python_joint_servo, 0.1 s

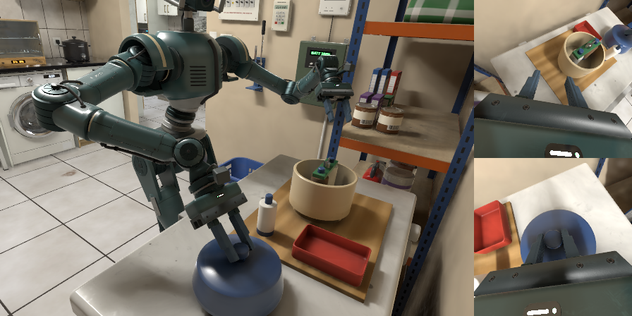R joints 58 73 -73 99 -138 44 54, 568 -436 942, 71 -12 -69, -17 -99 0, 33. L joints 55 37 -38 104 -114 76 2, 564 125 1082, 50 -51 -70, -71 -71 0, 50. Torso joints 430. Base. Camera 788 -804 1325, -50 76 -41, 82 57 6
right.servo_j([1.020, 1.270, -1.275, 1.719, -2.406, 0.769, 0.950])
right.gripper.move(0.033)
left.servo_j([0.968, 0.651, -0.663, 1.808, -1.998, 1.331, 0.030])
left.gripper.move(0.050)
torso.move(0.430)
base.move(0.000, 0.000, 0.000)

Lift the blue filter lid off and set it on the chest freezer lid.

right.servo_j([0.994, 1.261, -1.278, 1.709, -2.439, 0.749, 0.974])
right.gripper.move(0.000)
left.servo_j([0.967, 0.653, -0.662, 1.810, -1.998, 1.331, 0.030])
